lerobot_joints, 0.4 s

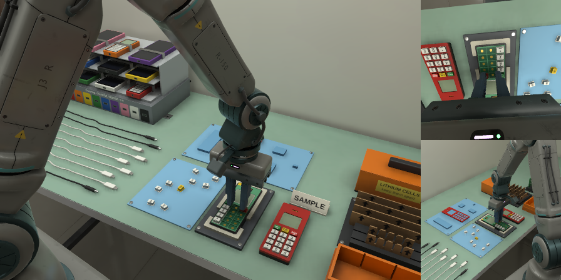R joints 24 25 3 122 -2 34 -27, 449 -152 45, -1 1 -100, -13 99 1, 17. Torso joints 481. Base. Camera -50 -434 588, 67 47 -57, 58 -82 0
{"j1.pos": 24.2, "j2.pos": 25.1, "j3.pos": 3.1, "j4.pos": 121.6, "j5.pos": -1.7, "j6.pos": 33.9, "j7.pos": -27.1, "grip.pos": 16, "t1.pos": 481.3, "forward.pos": 0.0, "left.pos": 0.0, "turn_left.pos": 0.0}

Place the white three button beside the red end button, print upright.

{"j1.pos": 15.2, "j2.pos": 17.8, "j3.pos": 4.9, "j4.pos": 133.7, "j5.pos": -2.3, "j6.pos": 29.0, "j7.pos": -18.7, "grip.pos": 16, "t1.pos": 481.2, "forward.pos": -0.1, "left.pos": 0.0, "turn_left.pos": 0.0}
